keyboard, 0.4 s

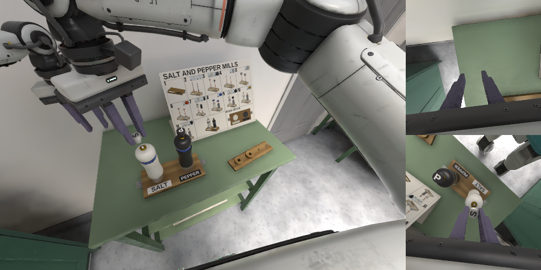R -171 251 237, 0 100 0, -58 0 -81, 23. L -380 329 360, 0 100 0, 91 0 41, 40. Base. Camera 470, 0 72 69, 100 0 0

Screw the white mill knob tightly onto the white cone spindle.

R> d4 f5 s5 x6
